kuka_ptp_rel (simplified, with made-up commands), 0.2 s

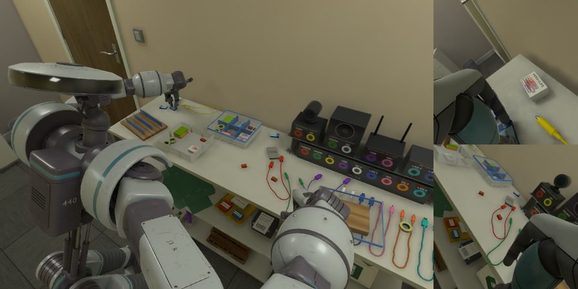R joints 86 123 -76 126 120 -38 -41, 392 -567 164, 1 -1 -100, 87 50 0, 19, tips 21 31 153, 23 86 155, 9 55 93. L joints 101 44 -81 73 45 -98 113, 862 456 28, 1 1 -100, -10 -99 -1, 11, tips 22 -36 153, 23 -81 155, 9 -54 85. Torso joints 430. Base. Camera -162 -666 943, 60 46 -65, 58 -82 -5

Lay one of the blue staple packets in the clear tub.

R: GRIP(18.8)
L: PTP_REL {A1 0.02, A2 -0.09, A3 0.00, A4 -0.14, A5 -0.01, A6 0.02, A7 -0.05}
L: GRIP(0.0)
L: SET_middle({middle_x 0.0, middle_y 0.2, middle_z -2.6})
